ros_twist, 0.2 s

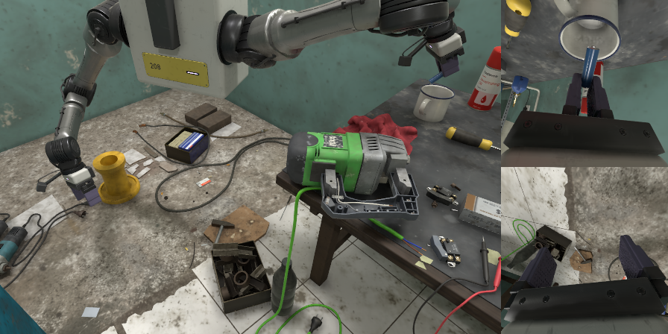R 323 -254 394, 15 31 -94, -26 -91 -34, 94. L -169 695 796, -21 49 -85, -92 -40 0, 13. Base. Camera 803 533 1153, -70 -30 -64, -39 92 0

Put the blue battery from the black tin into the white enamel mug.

right_twist: {linear: {x: 0.000, y: 0.000, z: 0.000}, angular: {x: 0.00, y: 0.00, z: 0.00}}
right_gripper: {position: 0.094}
left_twist: {linear: {x: -0.010, y: 0.017, z: -0.113}, angular: {x: 0.00, y: 0.00, z: 0.00}}
left_gripper: {position: 0.009}
cmd_vel: {linear: {x: 0.000, y: 0.000}, angular: {z: 0.00}}
